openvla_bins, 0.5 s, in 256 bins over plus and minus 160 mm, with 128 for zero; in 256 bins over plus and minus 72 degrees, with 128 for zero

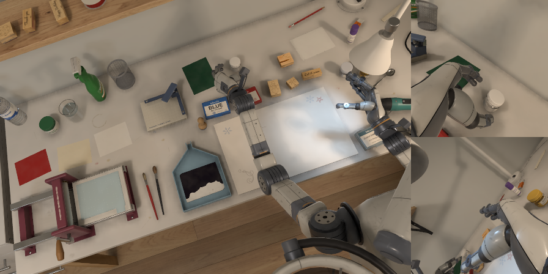R 448 -149 1098, -91 -37 19, 41 -88 25, 96, tips 15 -12 123, 21 106 124, 4 106 125, -13 107 122, -28 104 102. L 97 -251 1289, 35 -53 77, 93 26 -25, 67, tips 14 -6 124, 23 -88 125, 6 -87 125, -10 -40 66, -22 -39 59. Camera 1171, -14 -37 -92

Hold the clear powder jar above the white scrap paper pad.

128 128 128 128 128 128 255 128 128 128 128 128 128 128 128 128 128 128 128 128 128 128 139 114 159 128 128 128 178 128 128 128 128 128 128 128 128 128 128 128 128 128 128 128
